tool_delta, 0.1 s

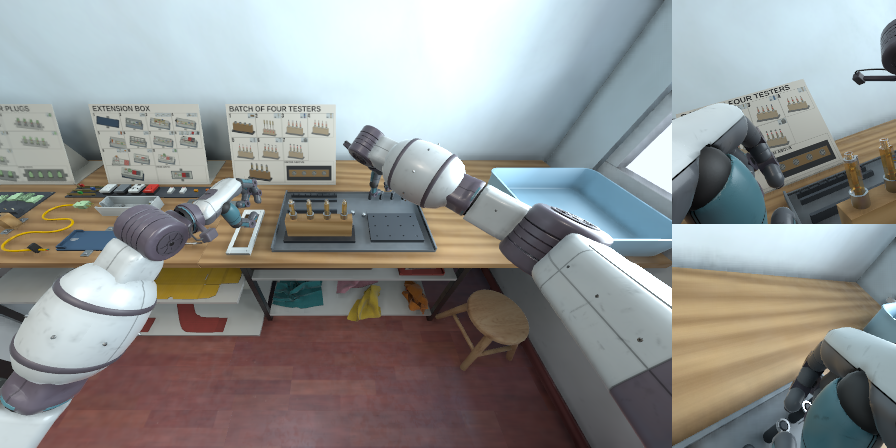R 175 506 669, 0 100 1, 85 -1 53, 11, tips 24 36 133, 26 81 136, 8 54 93. L -218 412 472, 39 80 45, -7 51 -85, 10, tips 24 -36 133, 26 -80 135, 9 -54 92. Base. Head 0 45. Camera 546, 0 71 71, 100 0 0

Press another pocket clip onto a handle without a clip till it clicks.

R500500500500500500501t500499500i499500500m500500500 L500500500t500500500m499500500 B500500500
